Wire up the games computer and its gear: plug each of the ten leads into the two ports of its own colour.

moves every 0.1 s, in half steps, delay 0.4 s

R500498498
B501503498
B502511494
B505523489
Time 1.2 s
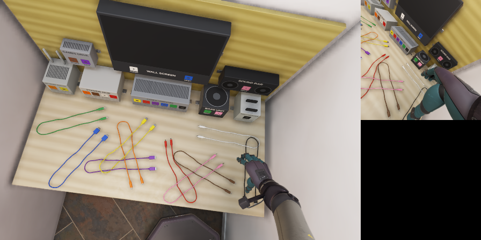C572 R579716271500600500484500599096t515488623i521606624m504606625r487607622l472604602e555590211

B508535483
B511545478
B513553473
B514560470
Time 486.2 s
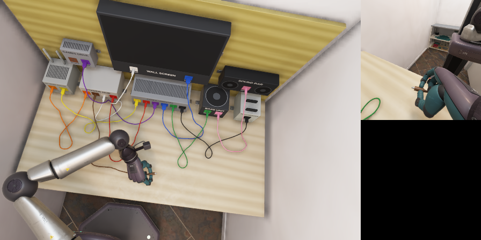C572 R492763274552585502506499400000t517535606i520556608m506545562r490543556l478542551e386714255

R426466574497450503500e464484447
R426468576496450501500
R428468575496448501500
R428468575498448500500
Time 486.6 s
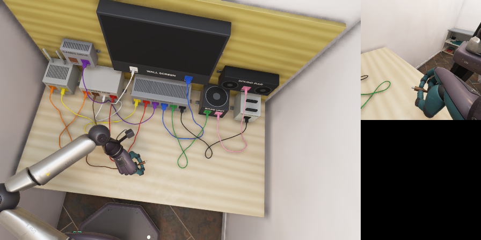C572 R482753285549586515533498406000t517535606i520556608m506545562r490543556l478542551e378707245

R428468575498448502500
R426466576498450502500
R426468576498450500500
R426466576496450501500
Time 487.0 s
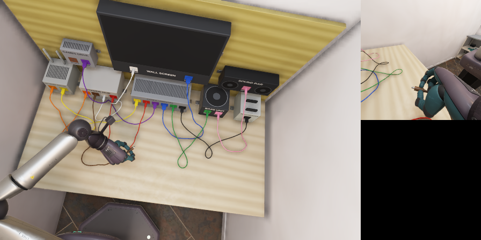C572 R469748297542587526558496418000t517535606i520556608m506545562r490543556l478542551e373705238

R429468577496448501500
R429466577496448501500
R429466577498448500500
R430468573498450500500
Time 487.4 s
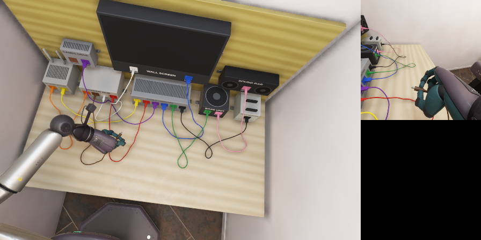C572 R457743310533588535578496438000t517535606i520556608m506545562r490543556l478542551e371700232

R437470567498456500500e505480495
R448476554498464500500t502509495i500491494m500500501
R462480541500472500500t502508496i500492495
R475486526500482500500
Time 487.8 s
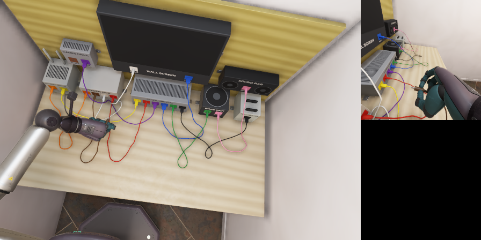C572 R445738323522589541592495462000t517535606i520556608m506545562r490543556l478542551e371695229

hold
R497496503500496500500
hold
hold
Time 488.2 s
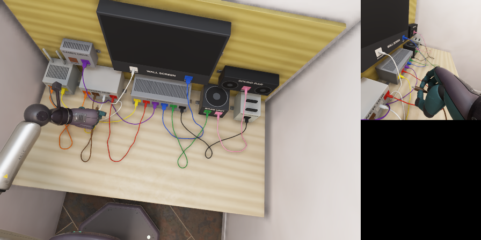C572 R435734333512589543598494483000t518535606i519556608m506545563r490543556l478542551e372692229

hold
hold
hold
hold
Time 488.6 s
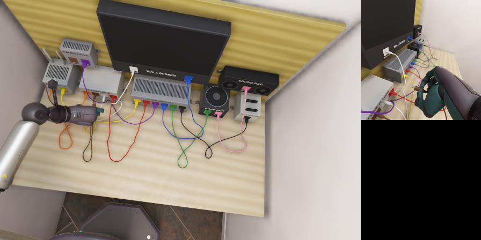C572 R434733335511589544599494488000t518535606i519556608m506545563r490543556l478542551e372691229

Re512468497
Re525438494
Re541412493
Re550408495
Re557412498
Re562416501
Re564422504
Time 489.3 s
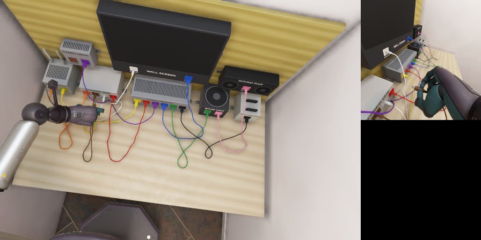C572 R434733335511589544599494488000t518535606i519556608m506545563r490543556l478542551e373688229

Re569428507
Re572434511
Re574440512
Re577444516
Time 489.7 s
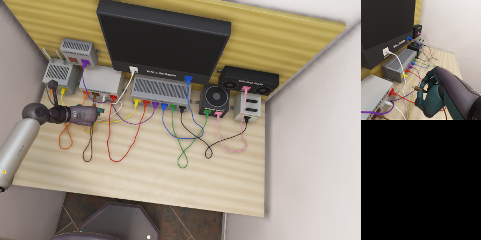C572 R434733335511589544599494488000t518535606i519556608m506545563r490543556l478542551e382673228

Re578450518
Re578458520
Re578464520
Re565474518
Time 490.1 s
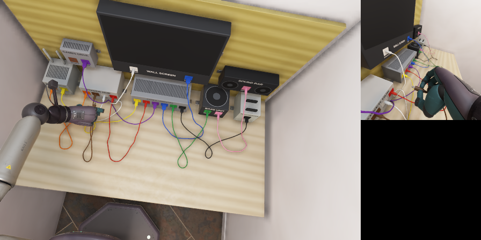C572 R434733335511589544599494488000t518535606i519556608m506545563r490543556l478542551e393662229

hold
hold
hold
hold
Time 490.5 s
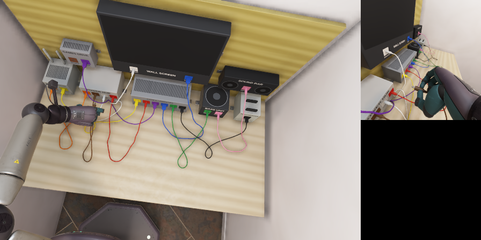C572 R434733335511589544599494488000t518535606i519556608m506545563r490543556l478542551e406655232

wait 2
B500502500
B500511500
B501526500
B501542500
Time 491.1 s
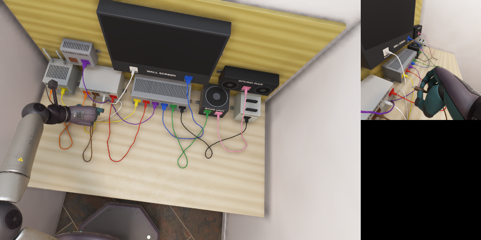C572 R434733335511589544599494488000t518535606i519556608m506545563r490543556l478542551e411653233

B501554499
B501559499
B501557499
B501550500
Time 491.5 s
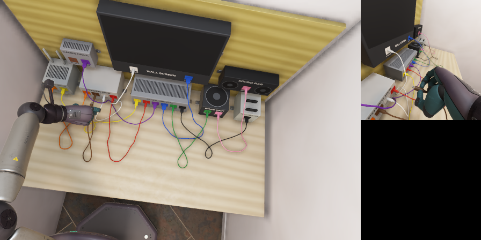C572 R428733335510589544599495488000t518535606i519556608m506545563r490543556l478542551e407653234

B501539500
B500525500
Rt500508495
hold
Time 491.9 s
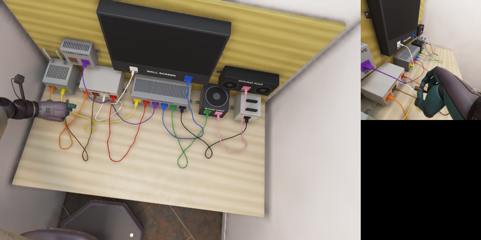C572 R404733338511589544599494488000t518535606i519556608m506545563r490543556l478542551e384653237

hold
hold
hold
hold
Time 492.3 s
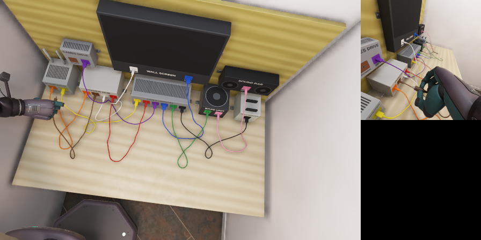C572 R395733339511589544599494487000t518535606i519556608m506545563r490543556l478542551e372652238

hold
hold
R503500514
R505502534
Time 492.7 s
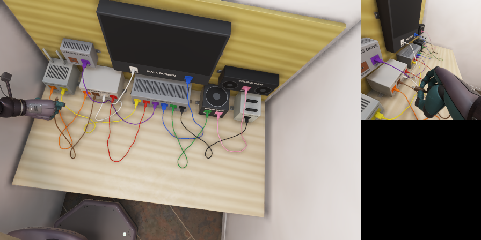C572 R396733339511589544599494487000t518535606i519556608m506545563r490543556l478542551e373653238

R510506565
R514508589
R516510607502498502500
R518510617t501510495i502490494
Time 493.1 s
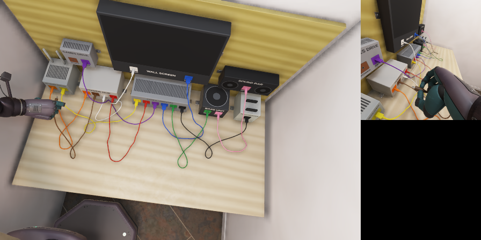C572 R396733340511589544599494487000t518535606i519556608m506545563r490543556l478542551e373653238

R518508611t501512494i502489493
R519508602t502514493i503487492
R519506586t502515491i502486490
R520504573t503517489i500484489
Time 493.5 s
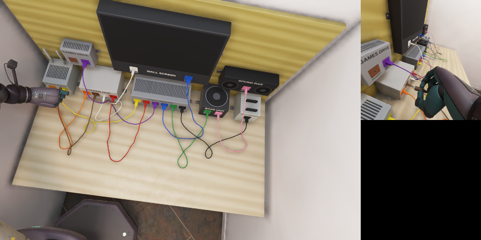C572 R398735354511589544599494488000t518535606i519556608m506545563r490543556l478542551e373660248

R519502559t503518489i503484489
R517502548
Rt502514492i503487491m500500499
R507500515t501509495i502491495r500501499
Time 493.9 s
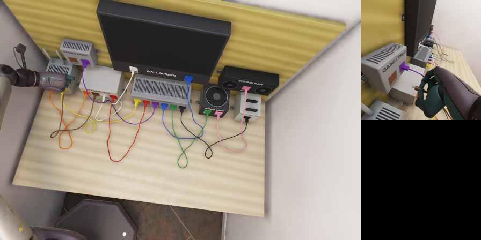C572 R400736371510589544599495488000t517536606i519555608m506545563r490543556l478542551e375673261

Rt501507496i502492496
hold
Rt501508496
hold
